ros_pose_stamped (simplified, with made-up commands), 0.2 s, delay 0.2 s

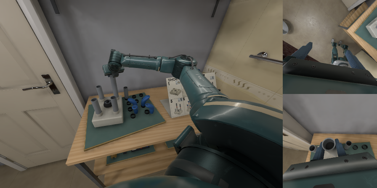R 666 -294 289, 75 -15 -64, -20 -98 0, 34. L 434 324 496, 0 0 -100, 0 -100 0, 110. Base. Head -41 36. Camera 95 -57 549, 61 -53 -58, -66 -75 0
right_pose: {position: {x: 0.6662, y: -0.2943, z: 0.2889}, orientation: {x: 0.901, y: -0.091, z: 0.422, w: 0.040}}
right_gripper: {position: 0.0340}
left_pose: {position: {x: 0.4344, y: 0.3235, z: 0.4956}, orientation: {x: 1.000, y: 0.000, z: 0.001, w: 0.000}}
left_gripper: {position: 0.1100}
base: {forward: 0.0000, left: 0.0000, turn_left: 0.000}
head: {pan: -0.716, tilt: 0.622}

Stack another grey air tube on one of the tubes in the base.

right_pose: {position: {x: 0.6662, y: -0.2943, z: 0.2879}, orientation: {x: 0.901, y: -0.091, z: 0.422, w: 0.040}}
right_gripper: {position: 0.0530}
left_pose: {position: {x: 0.4354, y: 0.3232, z: 0.4957}, orientation: {x: 1.000, y: 0.000, z: 0.000, w: 0.000}}
base: {forward: -0.0001, left: 0.0000, turn_left: 0.000}
